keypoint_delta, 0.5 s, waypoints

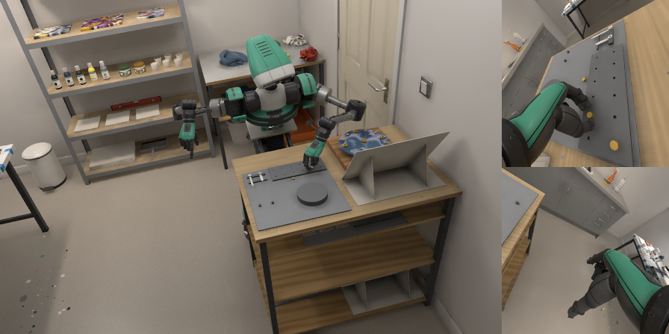R -408 1069 1648, 0 100 0, -14 0 -99, 70, tips 15 -12 123, 16 102 125, 6 44 74, -10 40 66, -22 39 60. L 157 1208 1621, 0 100 1, 75 -1 66, 25, tips 15 -27 125, 23 -67 125, 6 -67 125, -10 -40 66, -21 -39 60. Base. Camera 1246, -7 59 81, 99 12 0

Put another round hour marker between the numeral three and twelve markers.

R500500500499500496501500504t500500500i500503499m500500500r500500500l500500500 L500511499503499504497499498t500500500r500500499l500500500 B500500500
